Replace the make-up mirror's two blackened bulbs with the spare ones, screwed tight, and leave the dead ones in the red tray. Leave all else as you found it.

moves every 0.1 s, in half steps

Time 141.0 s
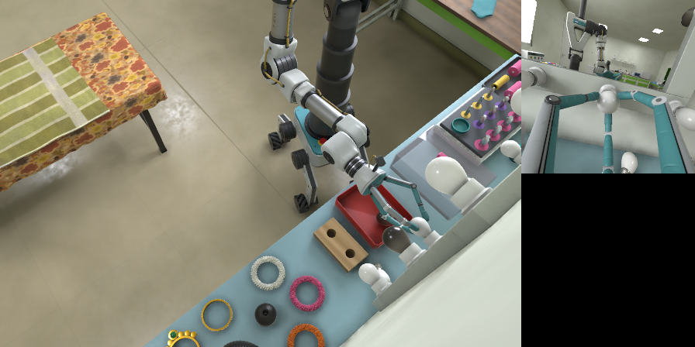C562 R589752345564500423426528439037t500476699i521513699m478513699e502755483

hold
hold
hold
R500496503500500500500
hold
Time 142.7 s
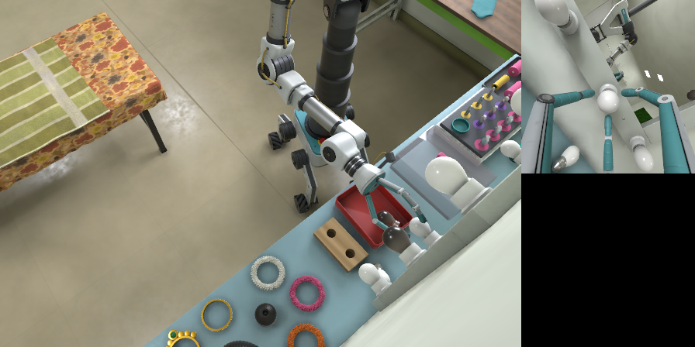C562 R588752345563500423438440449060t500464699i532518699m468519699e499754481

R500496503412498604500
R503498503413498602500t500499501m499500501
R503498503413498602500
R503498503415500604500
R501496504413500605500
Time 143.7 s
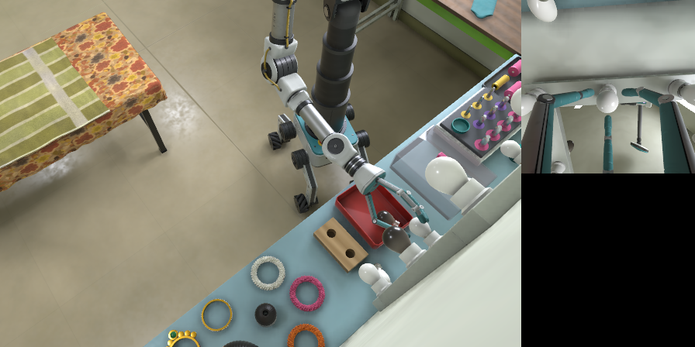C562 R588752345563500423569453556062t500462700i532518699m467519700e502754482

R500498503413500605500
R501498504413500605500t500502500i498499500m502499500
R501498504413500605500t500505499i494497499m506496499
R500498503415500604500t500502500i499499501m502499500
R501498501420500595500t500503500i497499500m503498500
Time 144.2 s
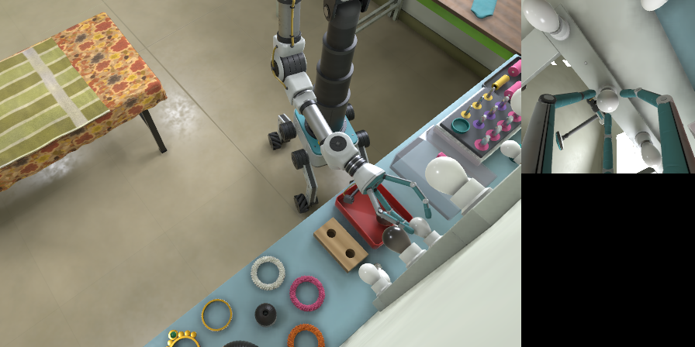C562 R588752345563501422567550555055t500465699i530517699m471517699e510755485

R501498501428500584500t500509499i491495499m510495498
R503496503444500565500t500504500i497498500m503499500
R501496504459500547500t500507498i492495498m508495498
R500496503478500528500t500498501i503501501m496502501
hold
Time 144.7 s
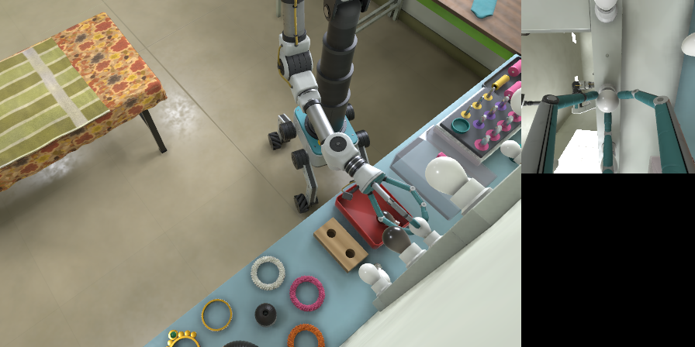C562 R588753345563500422539586532043t500471699i524514699m476513699e515756487

Rt500497501i504502501
Rt500503500i498499500m502499500
Rt500506500i495498500m504498500
hold
Rt500501500i496497500m504498500
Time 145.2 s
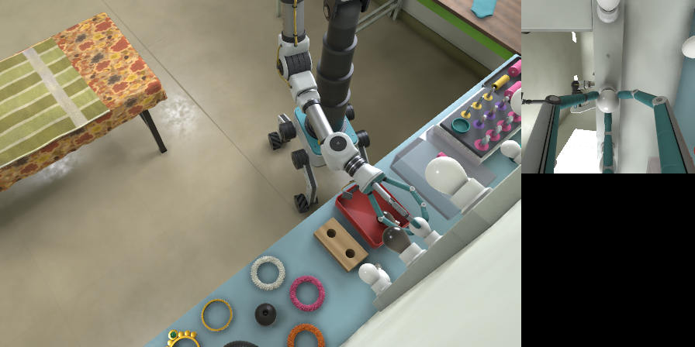C562 R588752345563500422538587532040t500473700i523514700m478513699e515756487

Ri500500499m504498500
Rm500500501
Rt500510498i489494497m508495498
Rt500517495i481489494m516491494
Rt500517495i480488494m518490493
hold
R501498504m517490494
Ri481488494
Rt500517495i479486493m520488493
Rt500520494i476485491m522487491
Rt500522493i474483490m525485490
R501498504515500482500
R501498504542500449500
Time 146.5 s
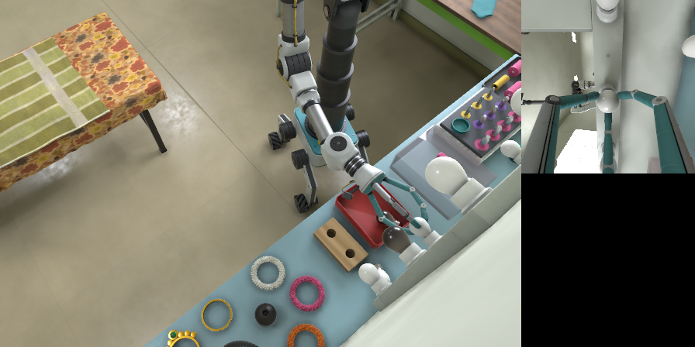C562 R588752345563500422540585533036t500475699i522513699m480512699e514756486

R500498503567500417500i473484490m524485490
R500498503581500400500
R501498504585500396500
R501498504587500395500
R501498504587500395500
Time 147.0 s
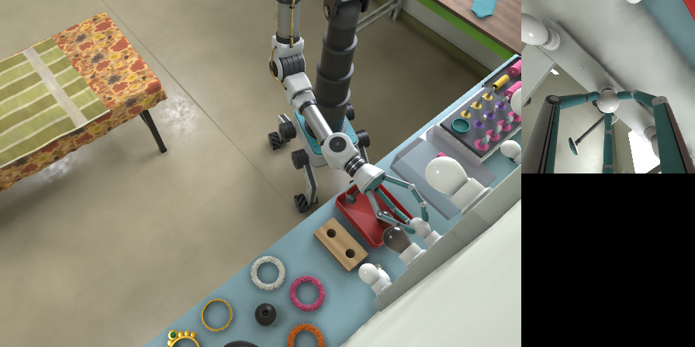C562 R588752345563500422577515562036t500475699i522513699m480512699e508755484

R501498504587500395500
R501498504587500395500
R501498504587500395500
R501498504588500393500
R501498504588500393500
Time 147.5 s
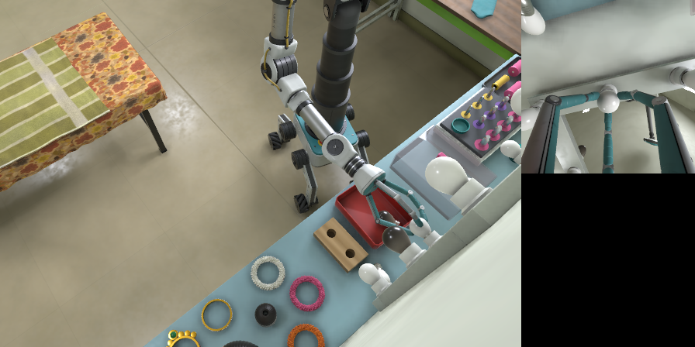C562 R588752345563500423550424541036t500475699i521513699m480512699e502754481

R501498504587500395500
R501496504587500395500
R501496504587500395500
R501496504587500395500
R501496504587500395500i475483491
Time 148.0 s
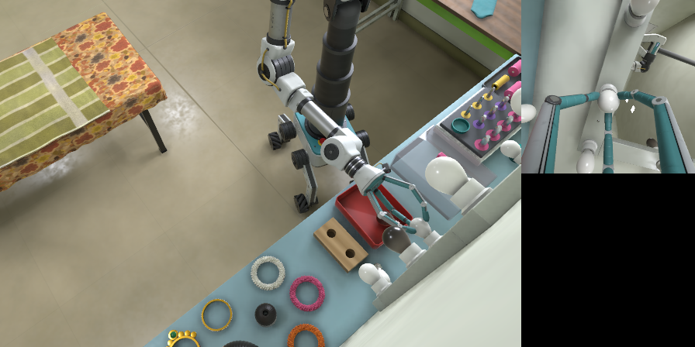C562 R588752345563500423477405481036t500475699i522513699m480512699e499753480

R501496504588500396500
R501496504587498395500
R501496504587500395500
R501496504583500399500
R501496504577500408500e506502503
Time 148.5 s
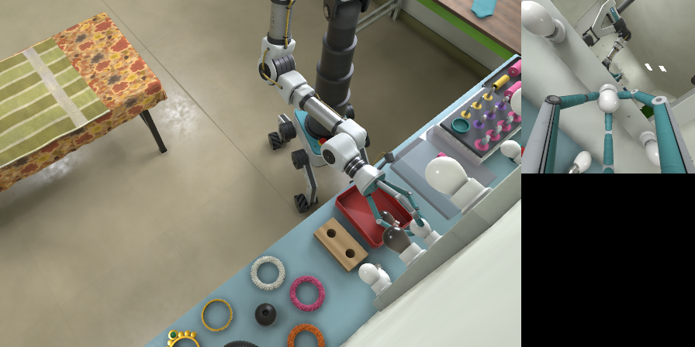C562 R589753345563499423425474439036t500475699i522513699m480513699e500754482

R501496504564500423500
R501496504548500443500
R501496504531500463500
hold
Rt500520494m523483490
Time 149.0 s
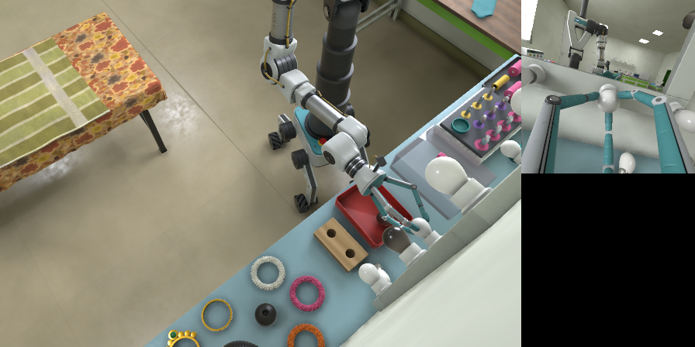C562 R589753345563499423425526439036t500476699i523513699m480513699e502754483

hold
hold
R501496504500500500500t500511497i486492496m512491496
Rt500501500i500500501m500501500
R501496504499498501500t500499500i501500500m499501500
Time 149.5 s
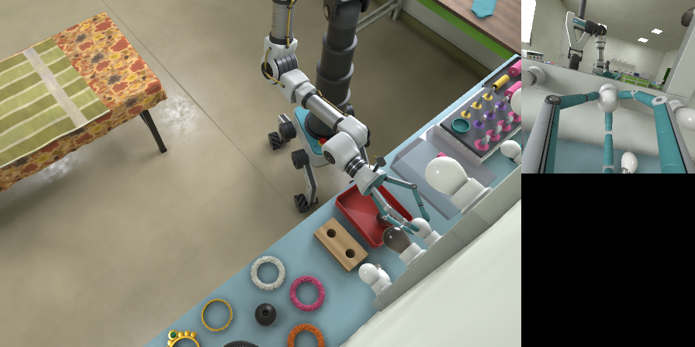C562 R589753345563500422426528439039t500475699i524514700m479514699e502755483

R500496503494498509500t500498500i501500500
R501496501469500537500t500498500i501500500m499500500
R501496501443500570500t500497500i502501500m498501500
R501496501423500592500t500492500i507504500m491504500
R500496503414500601500t500490500i510505499m490505500
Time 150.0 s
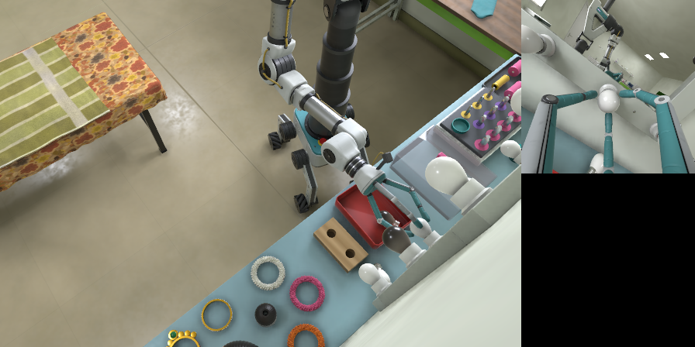C562 R589752345563500423425477438053t500467699i529517700m473517699e500754481

R500496503412500604500i506503499
R501496504413500605500
R503496503413500605500
R503498503415498604500
R501498501415498604500
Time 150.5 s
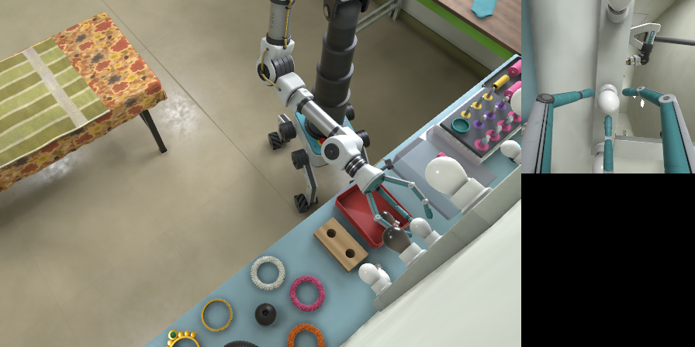C562 R589752345564500423476405479063t500462699i533519699m468519699e499753480

R500498503412498604500
R501498504412500604500
R503498506412500604500
R503498503415500604500
R501498501415500604500
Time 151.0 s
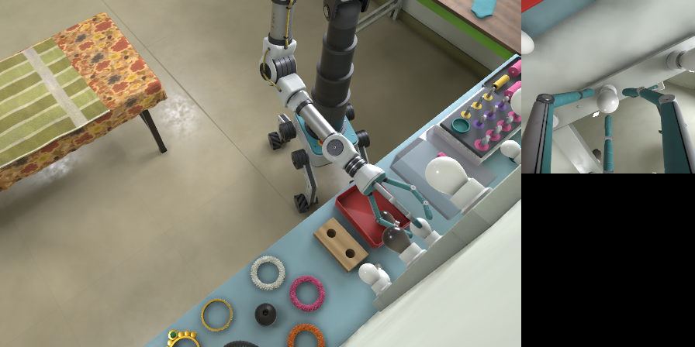C562 R589752345563500423549423540063t500462699i533519699m468519699e501754481

R501498501415500604500
R503498503413500605500
R501496504412500604500
R501496504412500604500t500502500i498499500m502498500
R500498503415500604500t500503500i496498500m504497500
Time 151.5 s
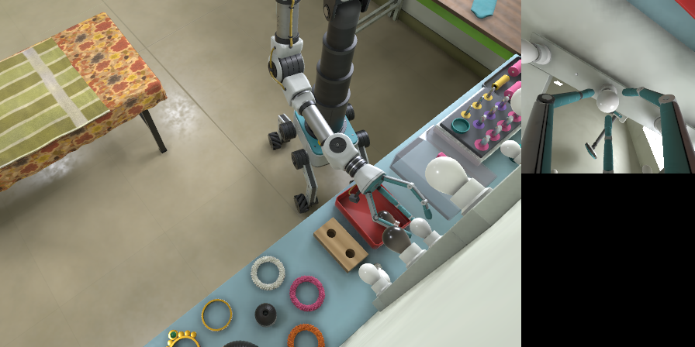C562 R589752345563500422577512563061t500463699i532519699m469518699e508755484

R501498501415500604500t500509498i489494498m511493498
R501498501420500595500t500503500i497498500m502499500
R501496501430500585500t500504500i496497500m504497500
R501496504445500567500t500509499i490494498m511494498e527500507
R500496503461500548500t500500501i500500501m501500500
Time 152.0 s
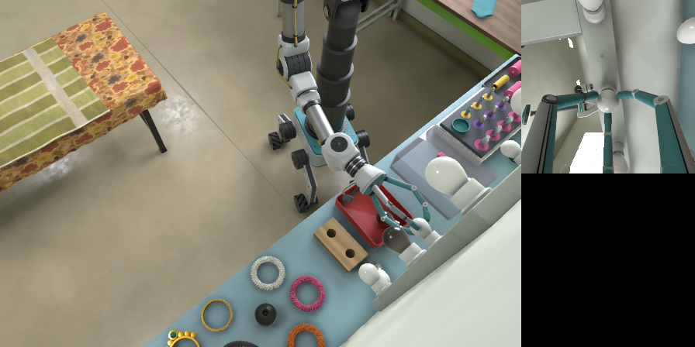C562 R589752345563500422545581537040t500472698i522513698m478512699e514756486

R500498503476500527500t500498501m496502501
Rt500497501m495503501
hold
Rt500503500i497498500m502499500
Rt500505500i495497500m504498500
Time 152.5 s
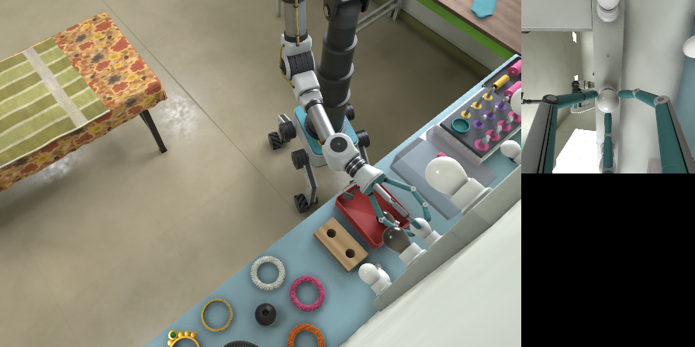C562 R589752345563500422539587531045t500471700i525514700m474515699e517756487

Rt500505500m504498500
Rt500500499i496497500m504498500
Rt500499500i499500500m504498500
Rt500506498i494496498m505497498
Rt500515497i484491495m514492495
Rt500522494i475485490m525486491
Rt500522493i473484489m526485490
Rt500521494m526485490
hold
R501498504
Rm526486490
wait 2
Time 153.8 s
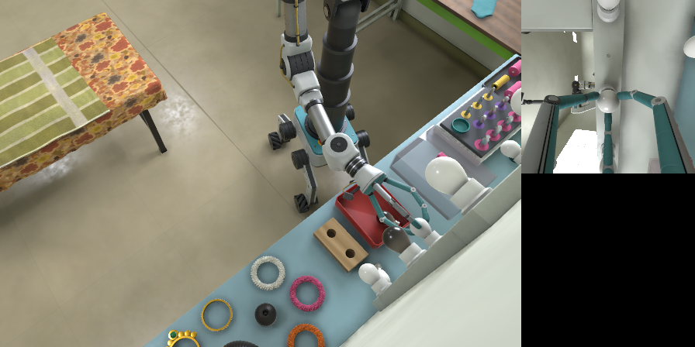C562 R589752345563500422539587531037t500475699i521513699m479512699e517756487

R501498504529498464500
R501498504559498429500
R500498503583500402500
R503498503590500395500
R503498503590500392500
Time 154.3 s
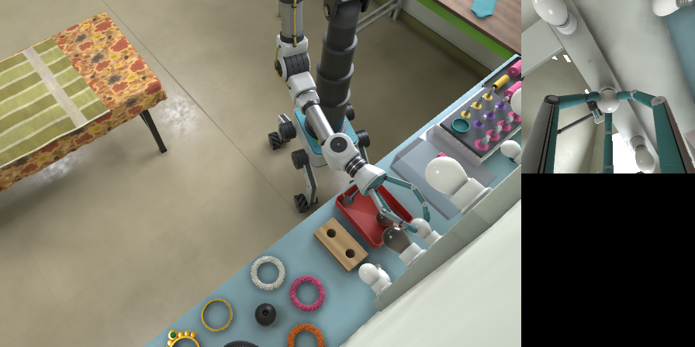C562 R589752344563500422571541557037t500475699i521512699m479513699e512755485

R503498503590500392500i472486489
R503498503590500392500
R501498504590498392500
R501498504590498392500
R503498503590498392500
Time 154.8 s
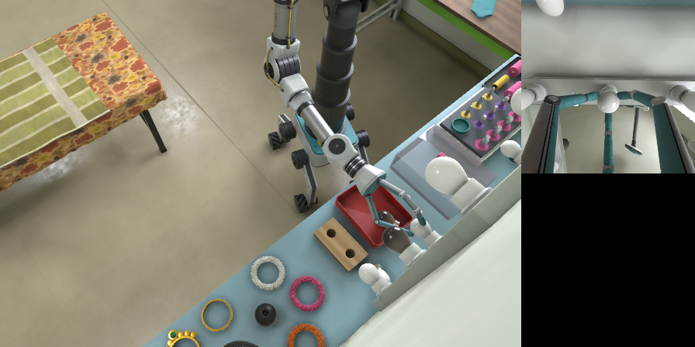C562 R589752344563500423563443552037t500475699i521513699m479513699e504754481

R504498504590500392500
R503496506590500392500
R504496504590500392500
R503496503590500392500
R501496504590500392500
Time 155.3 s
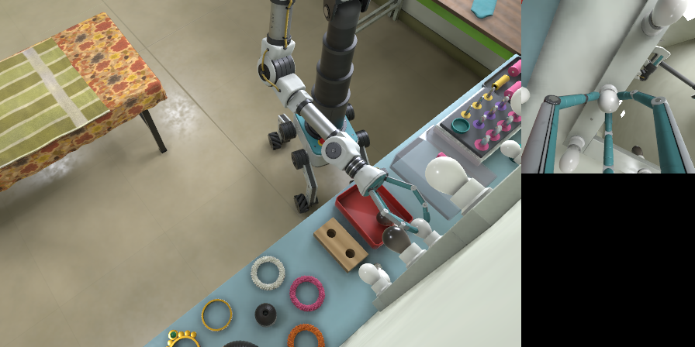C562 R589752344564500423494400495037t500475699i521513699m479513699e500753480

R501496504587500395500
R501496504574500410500
R501496504560500427500
R501496504549500442500
R501496504545500446500i472488490m525483490
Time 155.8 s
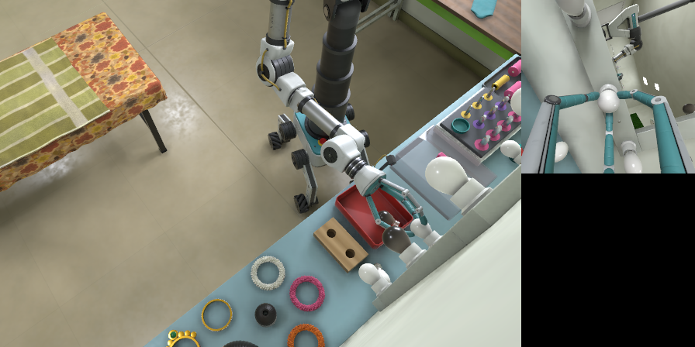C562 R589753344564500423439439449037t500475699i522512699m480515699e499753480

R503496506543500447500
R501496504541502450500t500519494i470490489m523480490
R501494504532502459500
R501496504524500470500i468493489m521476490
R500496503518500479500t500518495i468494490m520475490
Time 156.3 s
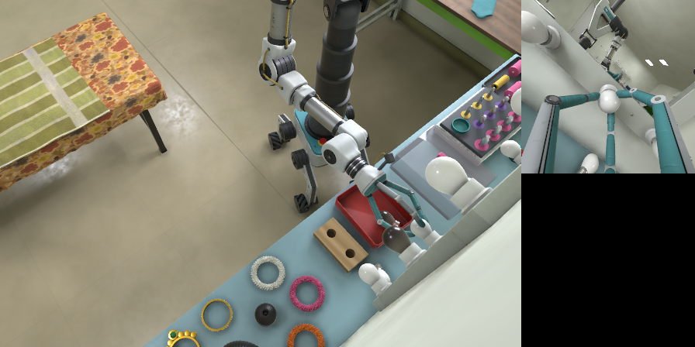C562 R589753344564500423425475439037t500476698i523510699m482518699e500754481

R500496503515500482500i467495489
R500498503496500504500i467496489m518473490
Ri466498489m518472490
R500498503i466499489m517471490
Ri465498489
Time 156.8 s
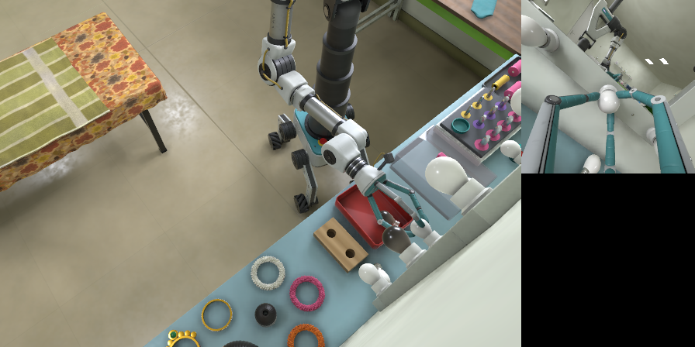C562 R589752344564499423425477438036t500476698i522510699m481517699e500754481

hold
Rt500511497i479498494m513486495
R500500503500500500500t500502499i497500499m502497499
R500500503499500501500t500499500i501500500m499500500
R500498503497500503500t500498500i501501500m499500500
R494498511t500498500i500501500m498500500
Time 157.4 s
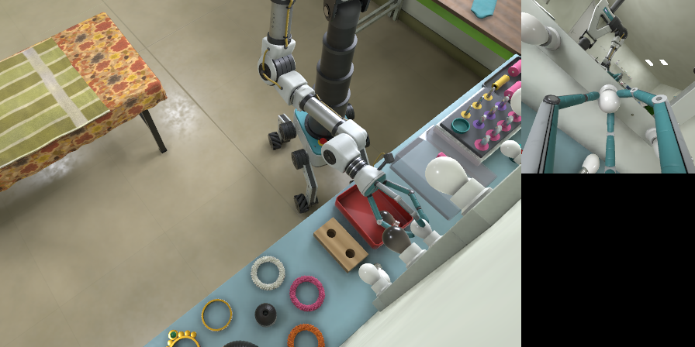C562 R589753344564499423425475438041t500474698i525511699m479519699e500754481

R478496531501500499500t500498500i501502500m498501500
R454490553504500496500t500493500i506505500m493502500
R428474567506500494500t500491501i509507500m491501500
R410450563504500493500t500492501i506506500m492500500
R396422543504500493500i502503500
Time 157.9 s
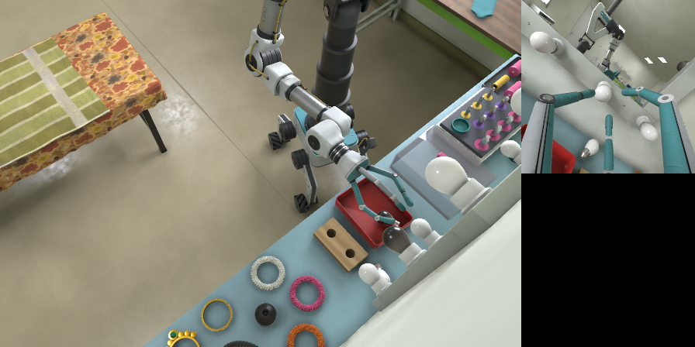C562 R578750354564500423425479438059t500465699i533518699m470520699e489754490

R391396519506500491500
R395378495507500490500t500499500m499499500
R405370479508500489500
R413364465508500489500
R420362453510500490500e405424429
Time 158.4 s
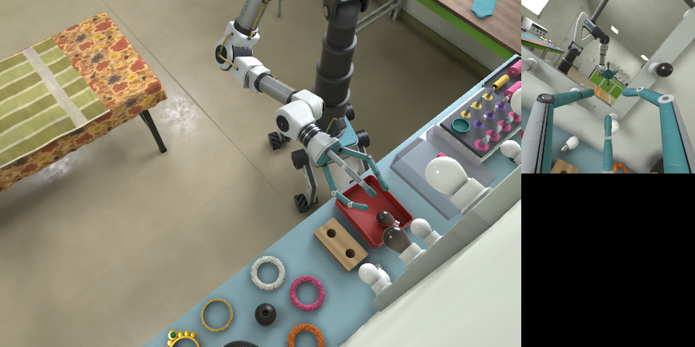C562 R554722352564500423423489437062t500463699i532519699m468518699e466744487

R429362441508500491500e413416417
R439364431508500491500e426410410
R453370423507502490500e444412406
R470382417507502490500e465418404
R489406417507502493500e489432408
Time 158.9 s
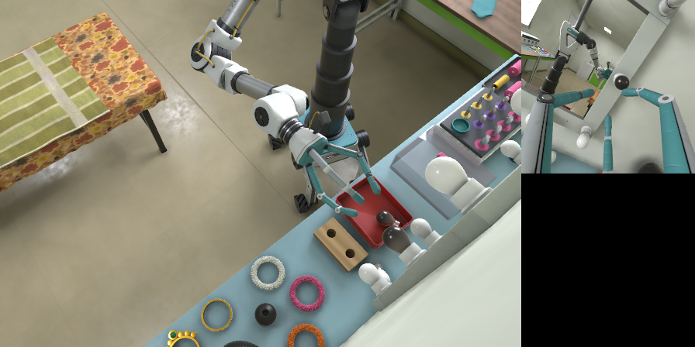C562 R543696336563500423423499437062t500463699i532519699m468518699e452727467

R508432424504500496500e508450421
R521460439e519468438
R524478459
R517488480
hold
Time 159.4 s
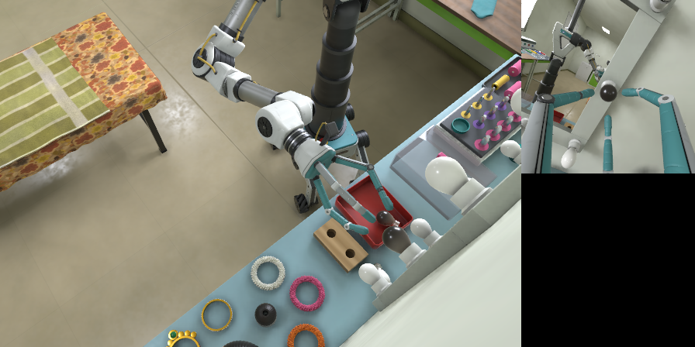C562 R546689324563500423423501437062t500463699i532519699m468518699e456721455

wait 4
R501498504
R503498506
hold
hold
hold
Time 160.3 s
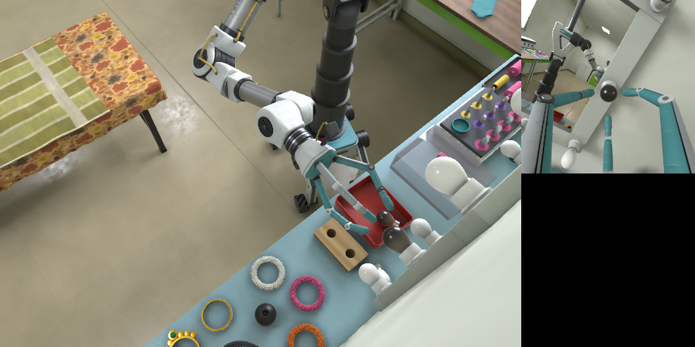C562 R546689325563500423423501437062t500463699i532519699m468518699e456721454

R508496494
R518496484
R527496473
R532496467t500502500i498498500m502499500
R532496467t500505500i496497500m504498500
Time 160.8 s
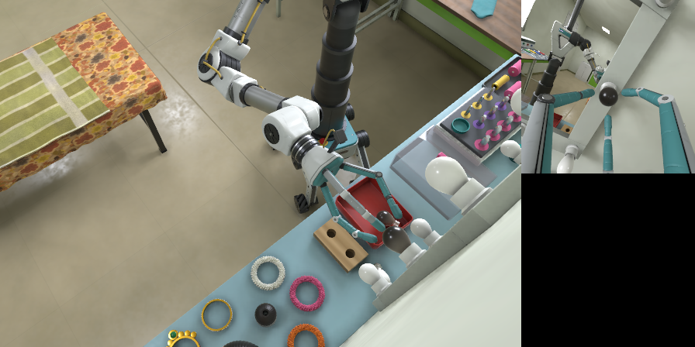C562 R550689320563500423423501437059t500464699i531518699m469518699e460721451

R529496473t500502500i498499500m502499500
R524496479t500508499i489494498m511494498
R517496486t500502500i497499500m502499500
R510496493t500509498i490494498m510494498
Rt500497501i504502501m496502501
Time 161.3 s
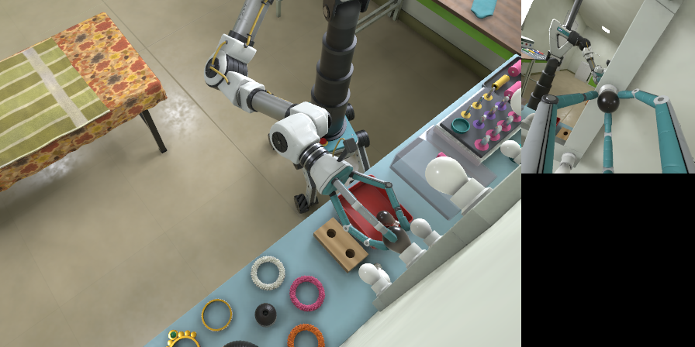C562 R554689315563500423423501437041t500473698i524514699m477513698e466720446

hold
Rt500501500i498499500m502499500
Rt500512497i485491496m515492496
Rt500520495i475486493m524486493
Rt500499501i499500500m500500501
Rt500506499i489495497m509495498
Rt500514497i480489494m519489494
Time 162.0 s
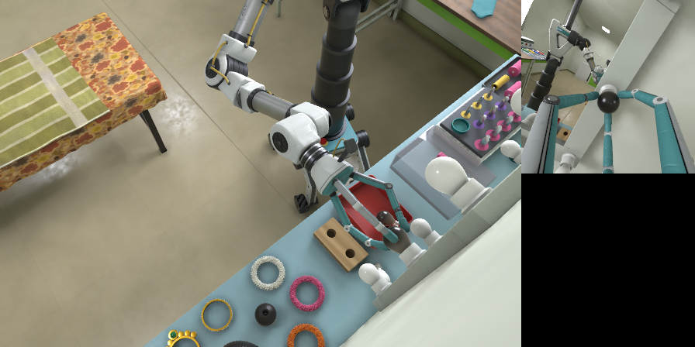C562 R554689315563500423423501437040t500474699i523513699m477513699e466720446

R503498503496500504500t500519494i474485490m526485490
R501498504471500536500m525486491
R501498504443500570500
R500498506420500595500t500516495m526487491
R500498506413500605500i479479491m528492491
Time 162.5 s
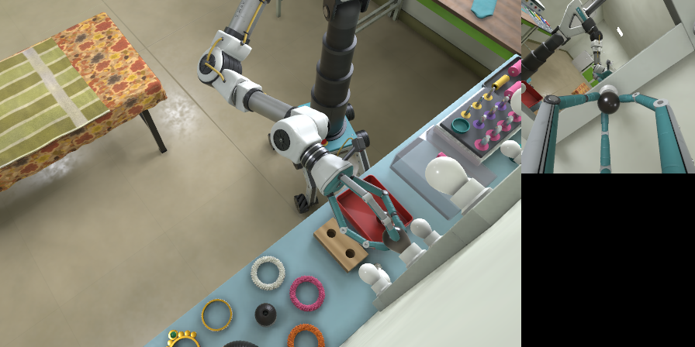C562 R554689315563500422432452445038t500476698i518519698m475506698e462716445

R499498504409500610500i483474491m531497491
R499498504409500610500m532498491
R501496507409498610500
R506494508410498608500i475481491m524493492
R507494510409498610500
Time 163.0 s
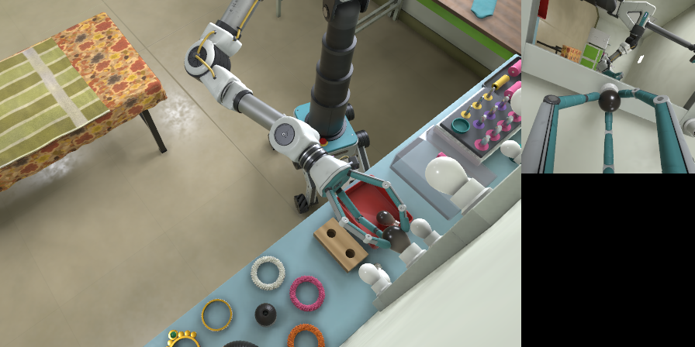C562 R553689314563500422499400499037t500476698i525513699m481512698e455707443

R507494510410498608500
R507496510410498608500
R506498511410498608500t500516496i473481490
R506500511409498610500
R507500510409498610500
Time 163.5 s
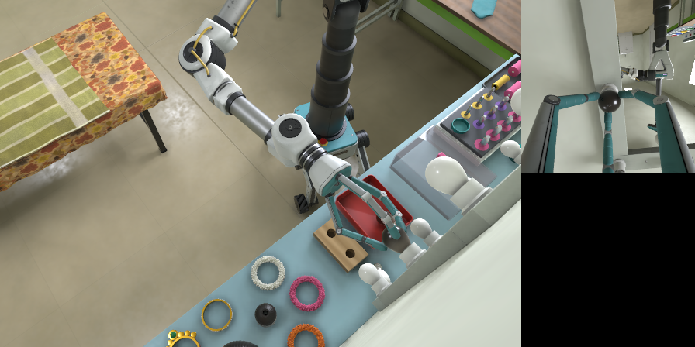C562 R553688315563499422566448554037t500475698i524514699m480511699e453702442

R506500508410498608500
R506502508410500608500m525494491
R504502507412500610500
R503502508412500610500
R501502507412500610500
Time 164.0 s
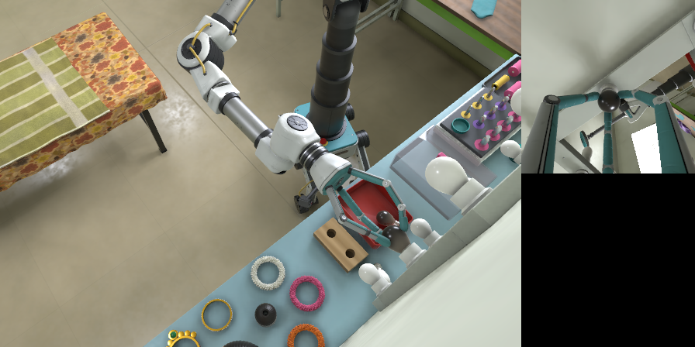C562 R554688315563499423568548555037t500475698i524513699m480511699e452699441

R500502506410498608500e514534508
R500502506410498608500e518542510
R500502506412500610500i475482490m525495491e521546510
R499500504410502608500e521542510
R499500504410502608500
